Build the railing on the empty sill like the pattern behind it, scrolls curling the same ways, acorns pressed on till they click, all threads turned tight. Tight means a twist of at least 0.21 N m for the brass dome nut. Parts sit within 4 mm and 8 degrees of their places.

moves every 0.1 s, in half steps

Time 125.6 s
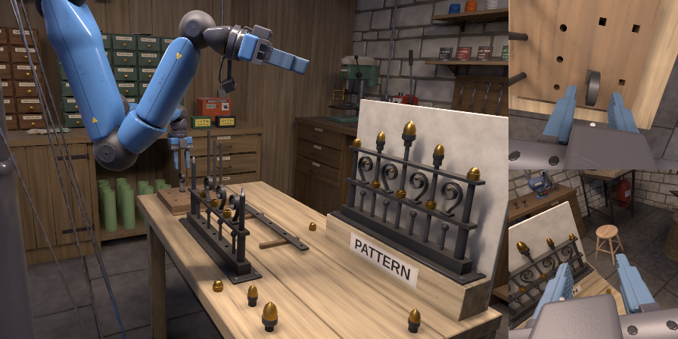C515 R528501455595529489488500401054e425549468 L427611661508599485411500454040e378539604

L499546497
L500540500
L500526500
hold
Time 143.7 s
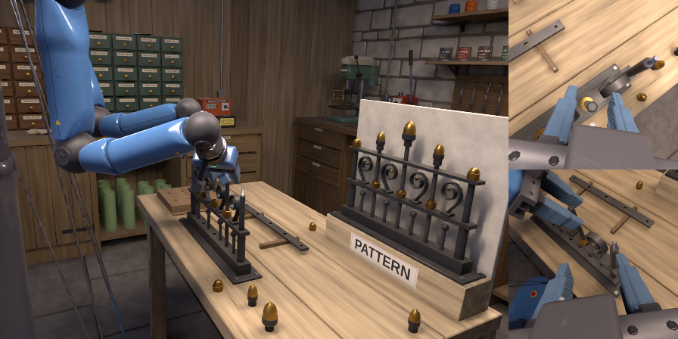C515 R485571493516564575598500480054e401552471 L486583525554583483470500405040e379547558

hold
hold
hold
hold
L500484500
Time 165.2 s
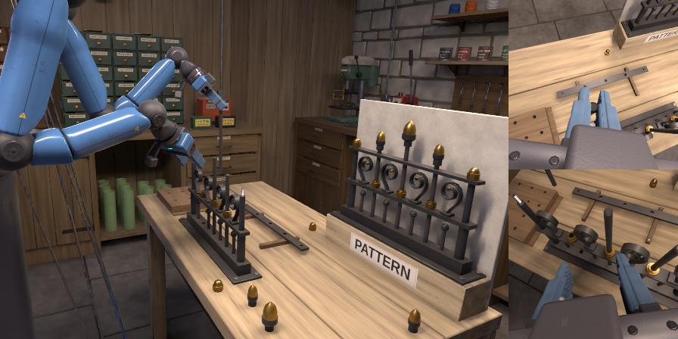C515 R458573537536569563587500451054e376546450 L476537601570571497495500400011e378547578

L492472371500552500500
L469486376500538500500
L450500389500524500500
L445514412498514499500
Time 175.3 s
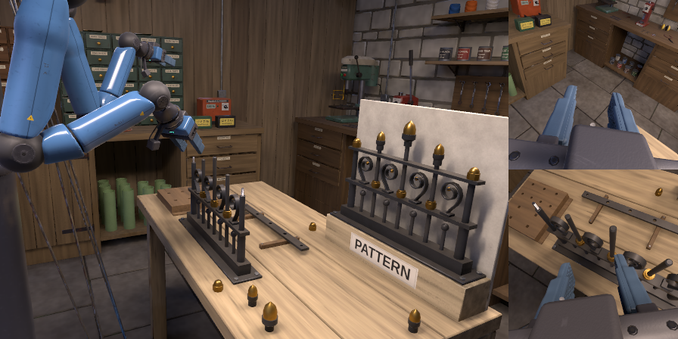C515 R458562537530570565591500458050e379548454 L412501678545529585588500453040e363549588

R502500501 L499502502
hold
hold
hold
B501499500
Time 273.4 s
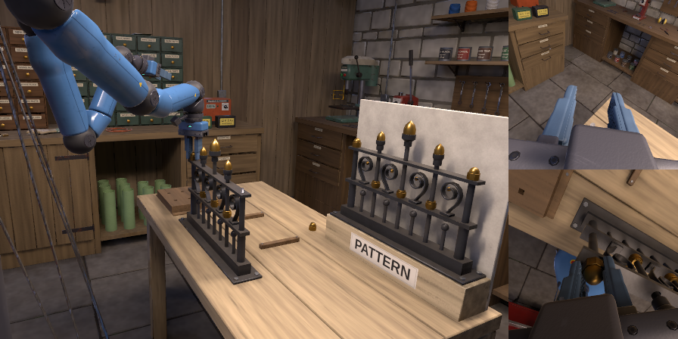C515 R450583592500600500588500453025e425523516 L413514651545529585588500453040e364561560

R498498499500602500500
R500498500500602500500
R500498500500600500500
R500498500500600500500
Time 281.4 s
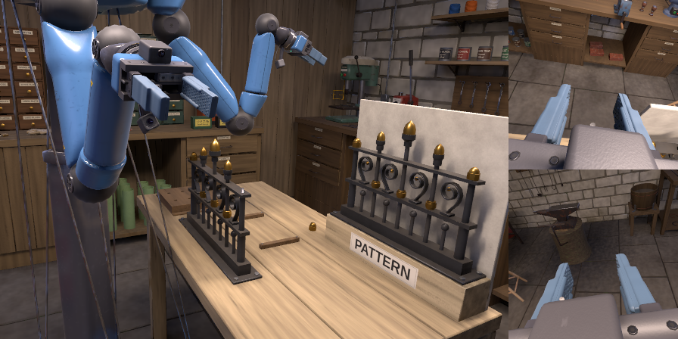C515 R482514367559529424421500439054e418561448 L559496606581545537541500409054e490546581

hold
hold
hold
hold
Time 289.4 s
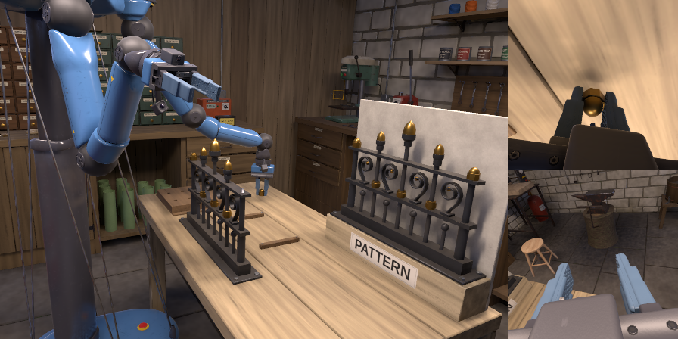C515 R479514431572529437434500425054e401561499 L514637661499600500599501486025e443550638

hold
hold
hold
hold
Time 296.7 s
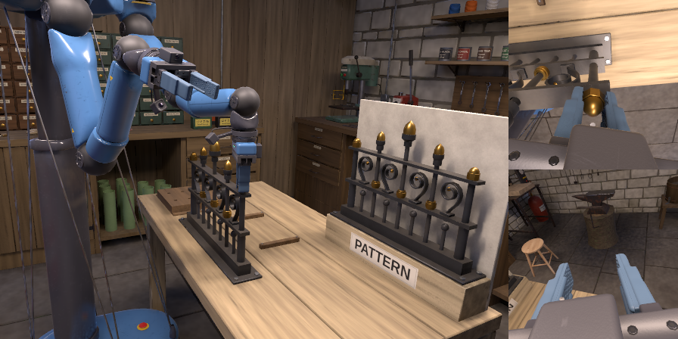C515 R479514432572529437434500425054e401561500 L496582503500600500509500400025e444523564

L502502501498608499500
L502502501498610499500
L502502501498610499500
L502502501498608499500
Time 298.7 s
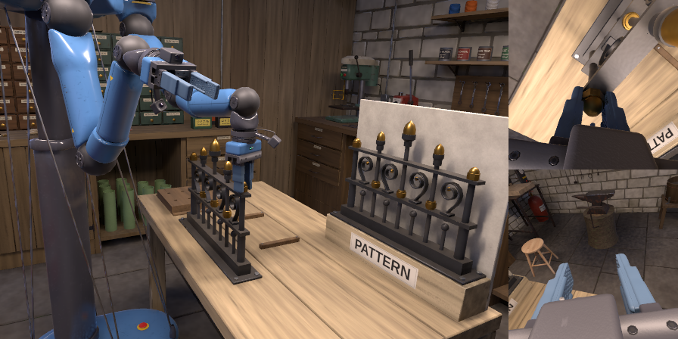C515 R479514432572529437434500425054e401561500 L496582503500600500561500580025e444523564

hold
hold
L500502500500498500512
L500502500500496500500
L500502500500494500500
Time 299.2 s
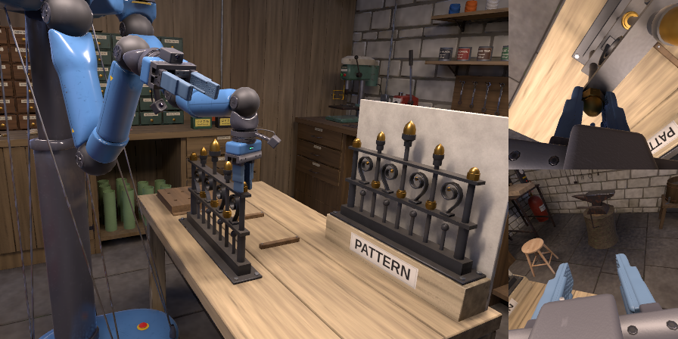C515 R479514432572529437434500425054e401561500 L496582503500600500561500579025e444523564

L500502500500486500500
L500502500500452500500
L500500500500414500500
L500498500500400500500
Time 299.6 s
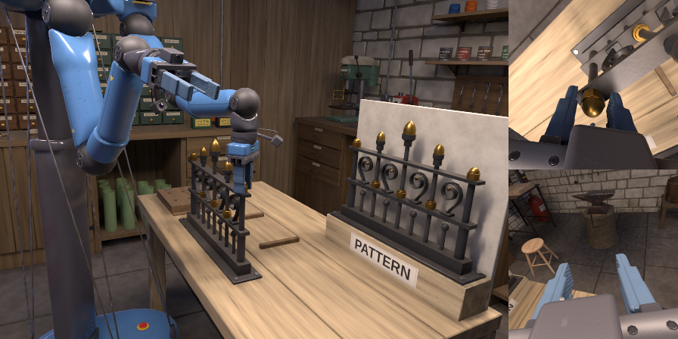C515 R479514432572529437434500425054e401561500 L496583503500600500529500596037e444523564

L500498500500398500500
L500498500500398500500
L500498500500396500500
L500498500500396500500
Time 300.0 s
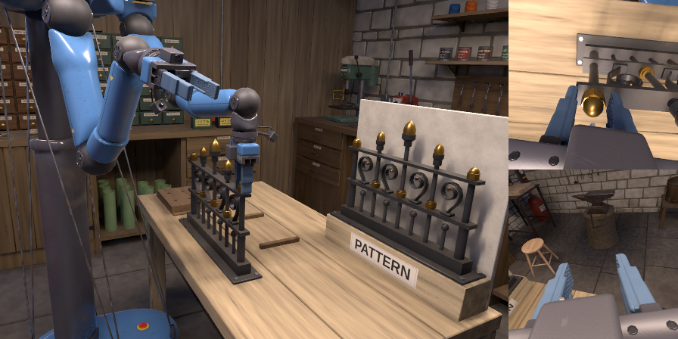C515 R479514432572529437434500425054e401561500 L496582503500600500454500589037e444523564

L500498500500398500500
L499500502500398500500
L499500502500398500500
L500498500500398500500
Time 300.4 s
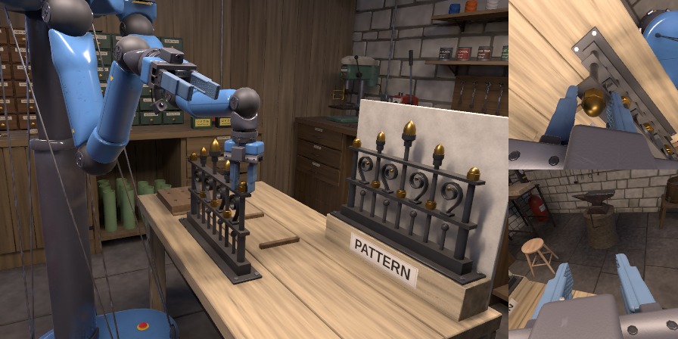C515 R479514432572529437434500425054e401561500 L496582503500600500405500531037e444524564

L500498500500398500500
L498500499500396500500
L498500499499396502500
L500498500499398502500
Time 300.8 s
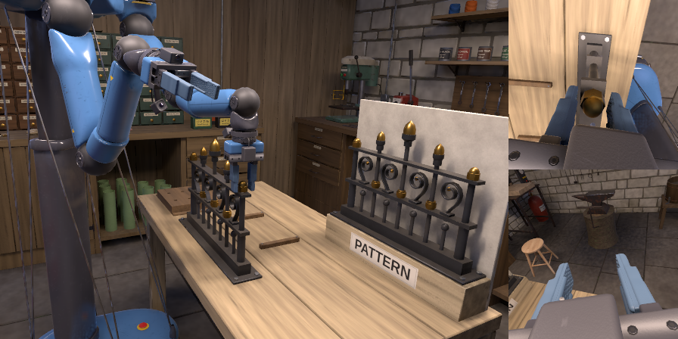C515 R479514432572529437434500425054e401561500 L496582503500600500407500463037e444523564

L501498503500398500500
L499498502500398500500
L498500499500398500500
L500500500500398500500
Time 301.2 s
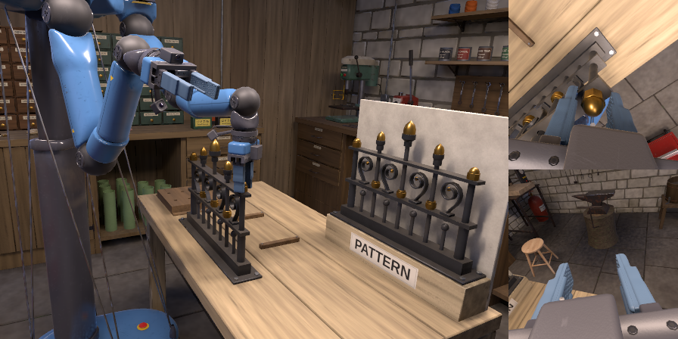C515 R479514432572529437434500425054e401561500 L496582503500600500459500409037e444524565

L500500500500396500500
L499500502500396500500
L500498500500398500500
L500498500499398502500
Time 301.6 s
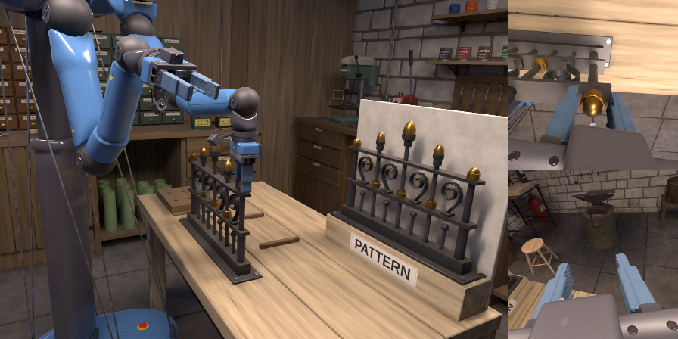C515 R479514432572529437434500425054e401561500 L496582503500600500544500410037e444524564

L500498500499398502500
L499500502500398500500
L500500500500398500500
L498500499500396500500
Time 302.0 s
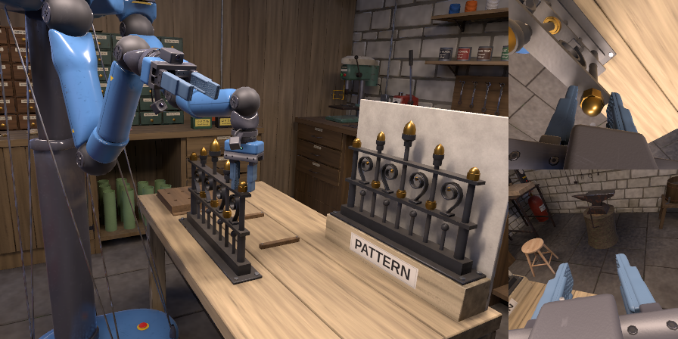C515 R479514432572529437434500425054e401561500 L496582503500600500594500467037e444524565

L500498500500404500500
L500498500500442500500
L500498500500480500500
hold
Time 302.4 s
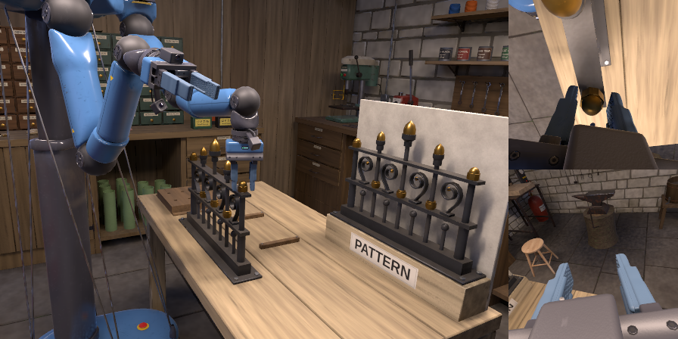C515 R479514432572529437434500425054e401561500 L496582503500600500599500513037e444523564

L499500502500500500500
hold
L500500500500500500483
L498500499
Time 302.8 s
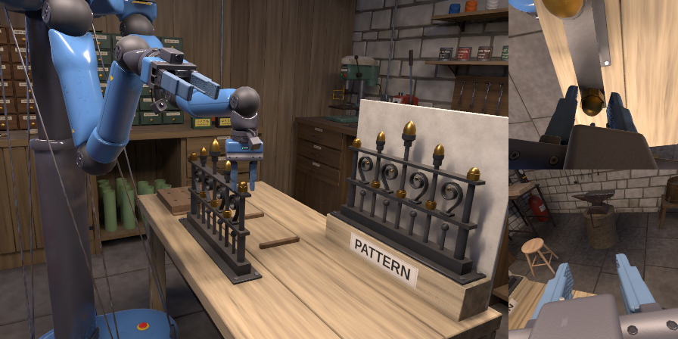C515 R479514432572529437434500425054e401561500 L496582503500600500599500513037e444524565

L497500501
hold
hold
hold
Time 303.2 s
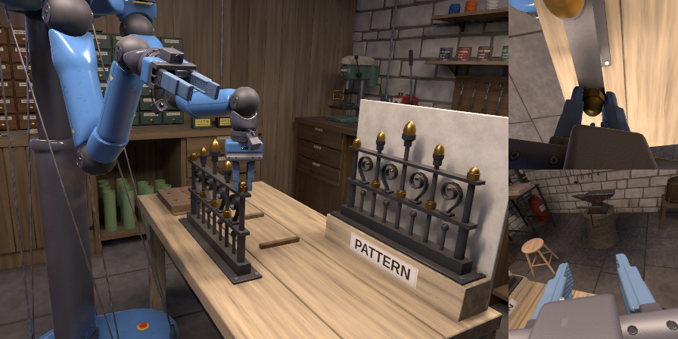C515 R479514432572529437434500425054e401561500 L496582503500600500599500513025e444524565

hold
L500498500500500500494
L500498500500508500500
L500498500500544500500
L500498500500582500500
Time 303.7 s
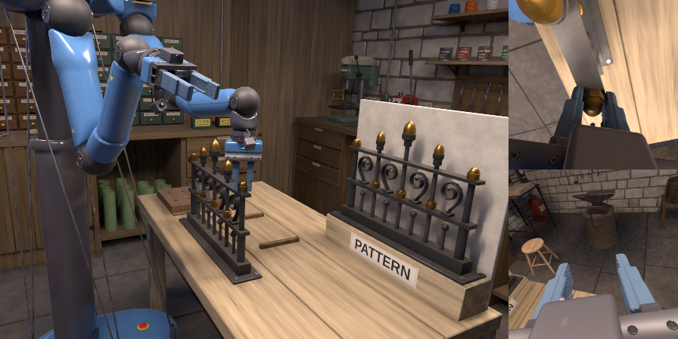C515 R479514432572529437434500425054e401561500 L496582503500600500600500499025e444524565

L500498500500600500500
L500498500500604500500
L500498500500604500500
L499498502500602500500
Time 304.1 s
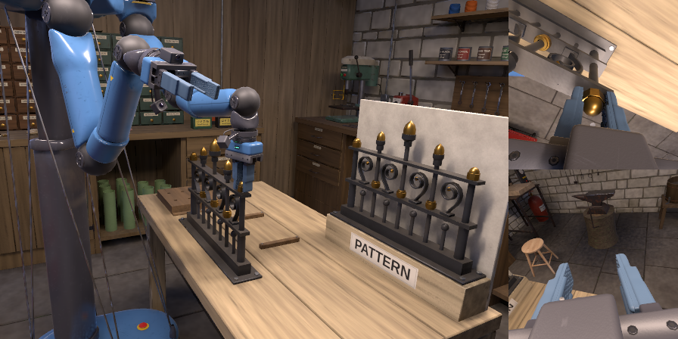C515 R479514432572529437434500425054e401561500 L496582503500600500571500429025e444524564

L499498502500604500500
L499498502500604500500
L499498502498604499500
L499498502498604499500
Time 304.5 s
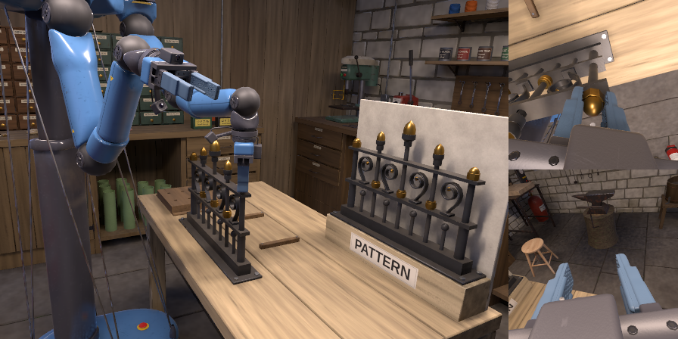C515 R479514432572529437434500425054e401561500 L496582503500600500490500400025e444524565

L499498502498602499500
L499498502498602499500
L499498502500604500500
L499498502500604500500
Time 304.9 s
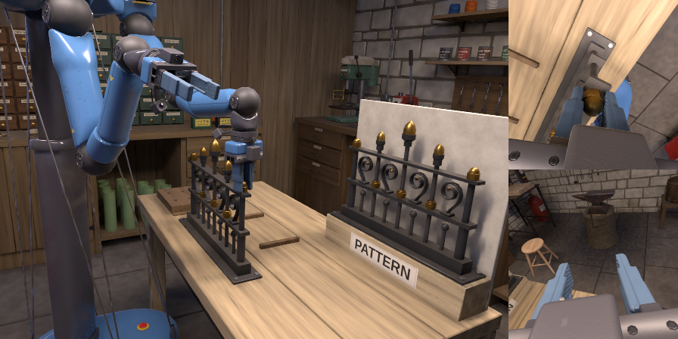C515 R479514432572529437434500425054e401561500 L496582503500600500423500436025e444524564

L499500502498604499500
L499500502500604500500
L499500502500602500500
L499500502498604499500
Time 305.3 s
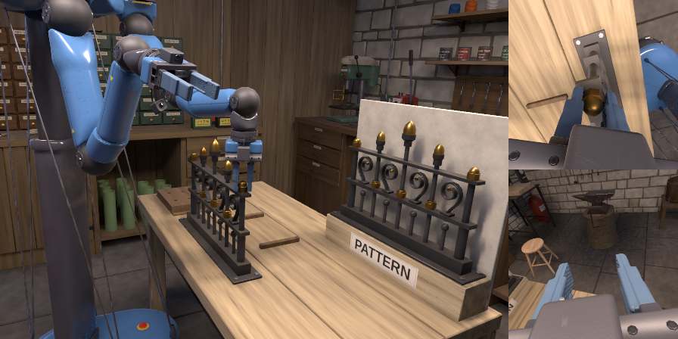C515 R479514432572529437434500425054e401561500 L496582503500600500400500509025e444524565

L499500502500604500500
L499500502500604500500
L499500502498604499500
L499500502500604500500
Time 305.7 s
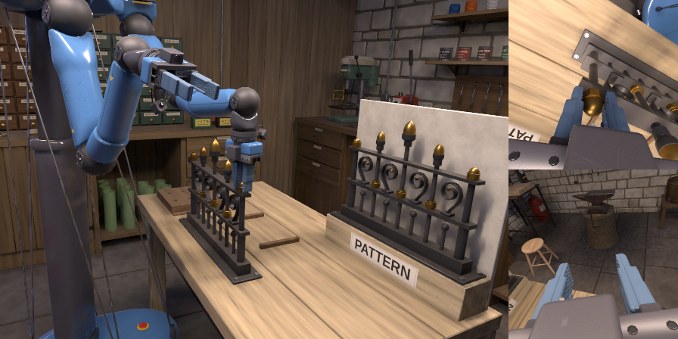C515 R479514432572529437434500425054e401561500 L496582503499600500436500577025e444524565

L499500502498602499500
L499500502498602499500
L499500502500604500500
L499500502498604499500
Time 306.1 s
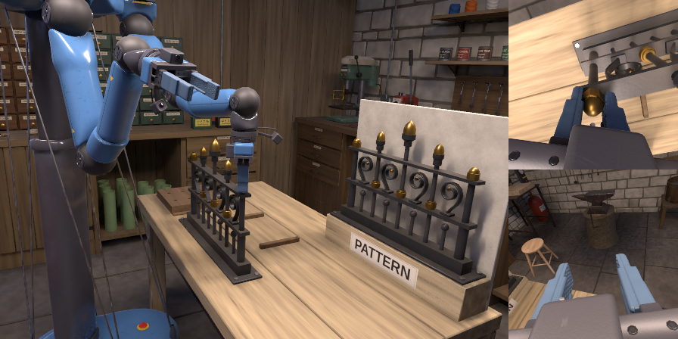C515 R479514432572529437434500425054e401561500 L496582503500600500509500600025e444524564

L500500500498604499500
L500500500500596500500
L500500500500560500500
hold
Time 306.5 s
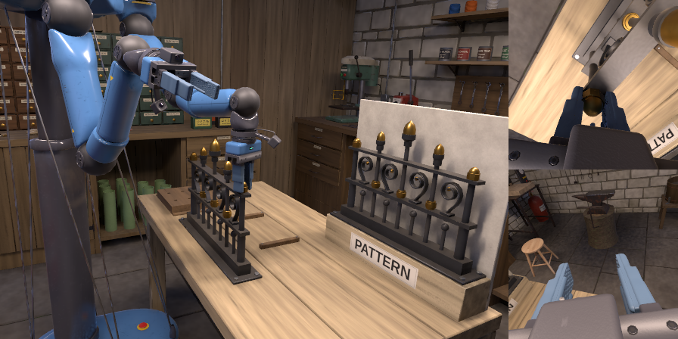C515 R479514432572529437434500425054e401561500 L496582503500600500560500580025e444523564

hold
L500500500498500499500
hold
L500500500500500500500
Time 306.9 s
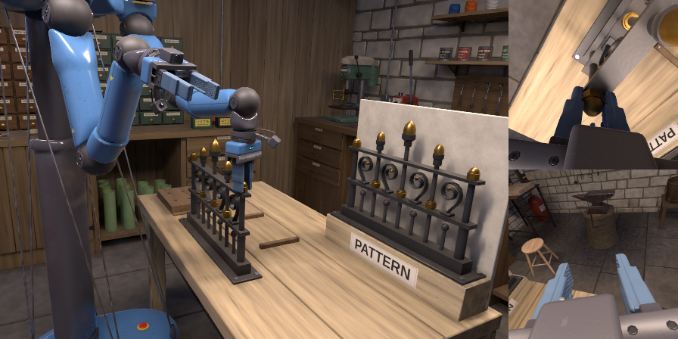C515 R479514432572529437434500425054e401561500 L496582503500600500561500579025e444524565

hold
hold
L500500500500500500511
L500500500500498500500
L500500500500494500500
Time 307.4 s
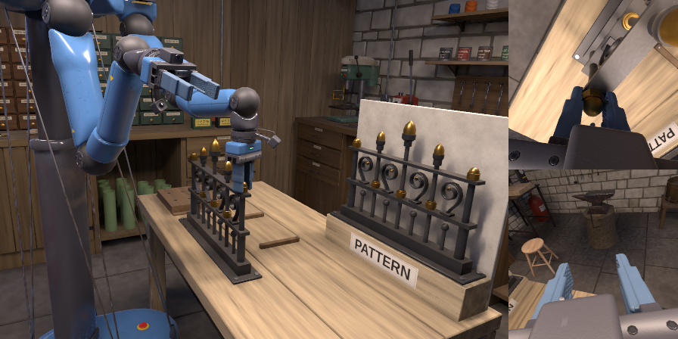C515 R479514432572529437434500425054e401561500 L496582503500600500560500580034e444524564

L500500500500486500500
L500498500500452500500
L499498502500418500500
L499498502500402500500
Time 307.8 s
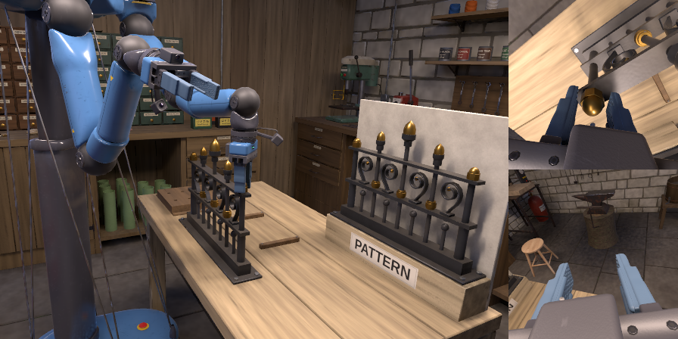C515 R479514432572529437434500425054e401561500 L496582503500600500529500596036e444524565

L500500500500398500500
L500500500500396500500
L500500500500396500500
L500500500500398500500
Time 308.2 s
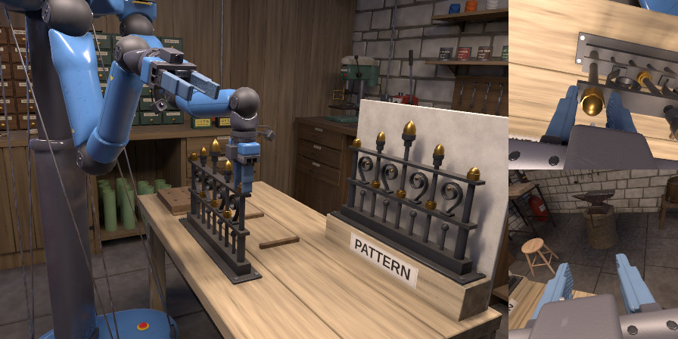C515 R479514432572529437434500425054e401561500 L496582503500600500453500588036e444524565

L500500500500398500500
L497498501500398500500
L497498501499398502500
L500500500499396502500
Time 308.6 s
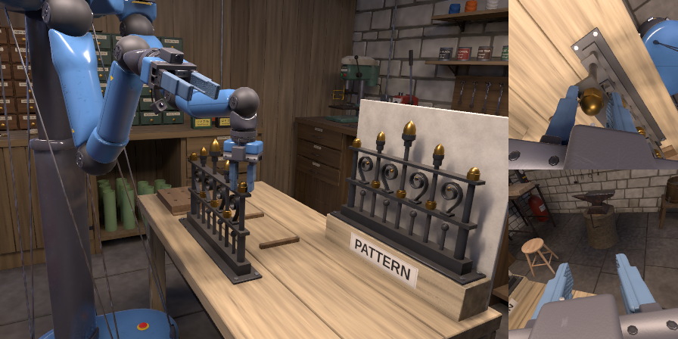C515 R479514432572529437434500425054e401561500 L496582503500600499402500521036e444524565

L502500501500396500500
L500498500500398500500
L498500499500398500500
L500500500499398502500
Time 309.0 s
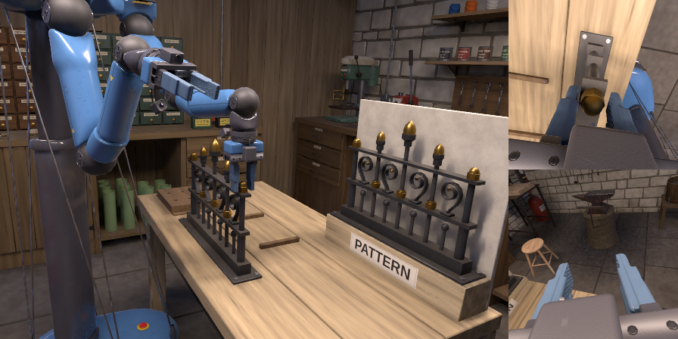C515 R479514432572529437434500425054e401561500 L496582503500600500416500446036e444524565

L500498500499398502500
L499498502502398501500
L499500502502398501500
L500500500500396500500
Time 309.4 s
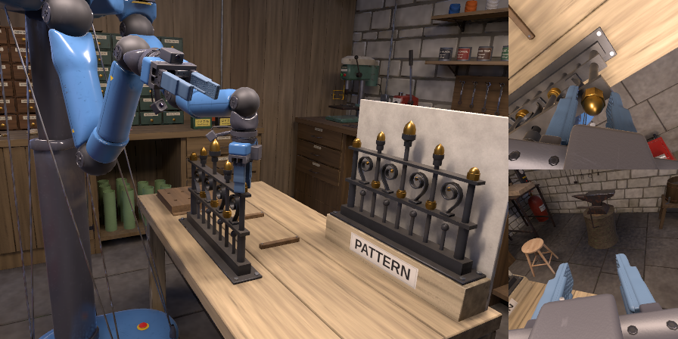C515 R479514432572529437434500425054e401561500 L496582503500600500478500402036e444524564

L500500500500398500500
L500500500500398500500
L500498500500398500500
L500498500500398500500
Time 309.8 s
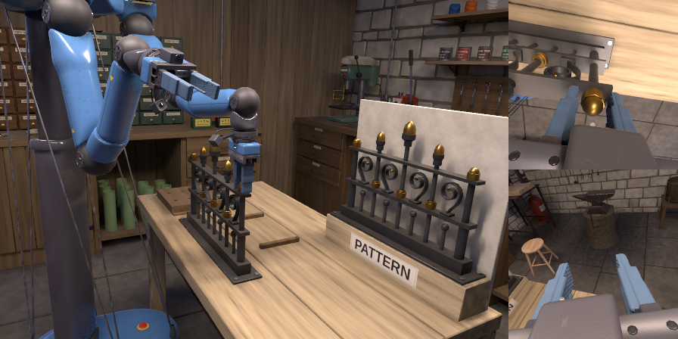C515 R479514432572529437434500425054e401561500 L496582503500600500553500415036e444523564

L500500500500396500500
L500500500500396500500
L500498500498398499500
L499498502498398499500
